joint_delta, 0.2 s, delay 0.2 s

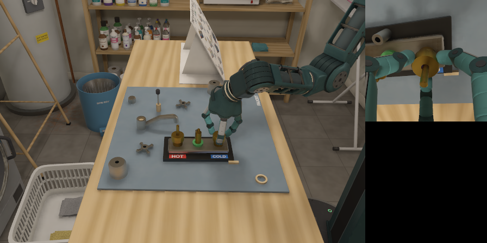R joints -43 20 89 -40 -88 -120, 463 243 71, 8 -3 -100, -91 40 -8, 34, tips 0 -26 151, 21 12 151, -22 13 151. Torso joints 815. Base. Camera 390 1001 680, 19 -78 -60, -97 -25 1

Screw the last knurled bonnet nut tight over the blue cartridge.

R497626284446261874485t500506498i492496497m508496497 B500500500
